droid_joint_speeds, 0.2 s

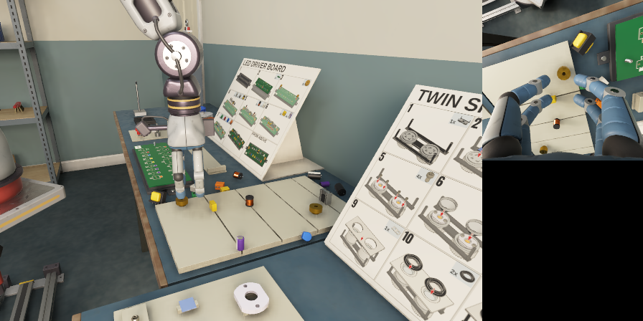R joints 68 23 127 0 29 -97, 461 -396 57, 0 -1 -100, 88 48 0, 37, tips 18 -26 146, 18 26 146, -18 26 147, -18 -26 146. Torso joints 361. Base. Camera -45 -692 339, 87 32 -37, 35 -94 0

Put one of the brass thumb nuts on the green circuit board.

[-0.02, 0.09, 0.05, 0.00, -0.14, 0.02, 0.71, 0.000, 0.000, 0.000, 0.000, 0.000, 0.000, 0.000, 0.000, 0.000, 0.000, 0.000, 0.000, 0.000, 0.000, 0.000, 0.00]
